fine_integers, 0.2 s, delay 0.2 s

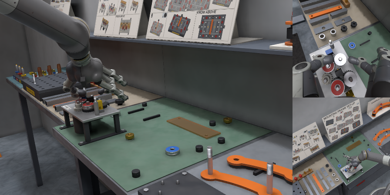R 597 60 115, 49 39 -78, 63 -78 1, 40, tips 0 -33 158, 30 110 168, 0 30 161, -30 110 169. Base. Camera -132 -750 388, 76 60 -27, 60 -80 -9
59740,5969,11519,-26151,-9365,-9317,3971,0,-3301,15832,3034,11047,16785,0,3000,16067,-3034,10964,16854,0,0,0

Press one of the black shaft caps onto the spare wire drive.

59838,5932,11908,-26165,-9359,-9310,3997,0,-3278,15846,3034,12350,15749,0,3034,16059,-3034,12359,15783,5,17,0
